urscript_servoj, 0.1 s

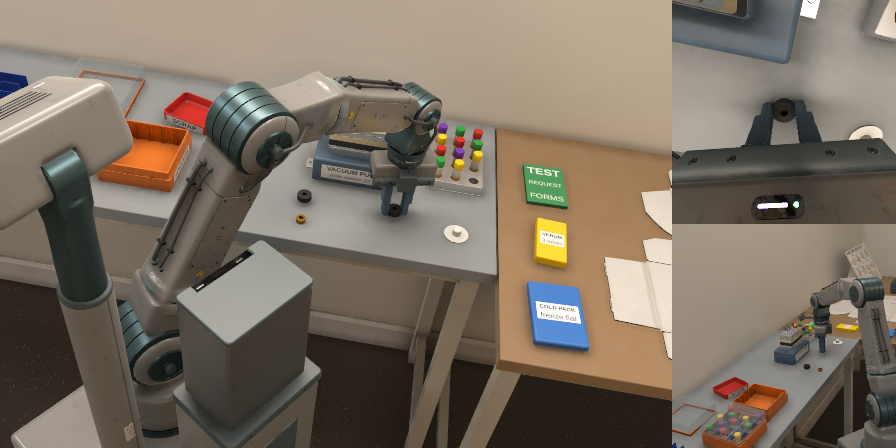R joints 107 20 11 94 -4 66 -55, -15 -492 18, 0 1 -100, -64 -77 0, 25. Torso joints 306. Base. Camera -530 353 931, 43 -56 -70, -73 -67 9
servoj([1.8647, 0.3510, 0.1849, 1.6480, -0.0710, 1.1557, -0.9646])
rq_move(196)
set_torso([0.306])
set_base([0.000, 0.000, 0.0000])

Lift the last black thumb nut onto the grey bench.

rq_move(164)
